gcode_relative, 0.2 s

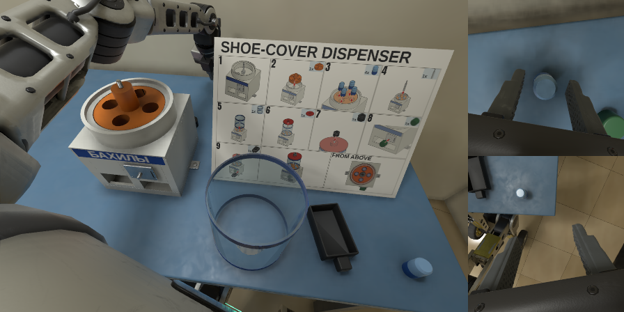R 275 -338 293, 22 14 -97, 53 -85 0, 60. L 673 333 46, 34 -2 -94, -5 -100 0, 48. Base. Head 24 52. Camera 109 31 446, 56 25 -79, 41 -91 0

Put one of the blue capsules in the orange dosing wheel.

T2 G91 G1 X0.0 Y0.0 Z0.0 A0.0 B0.0 C0.0 S0.0
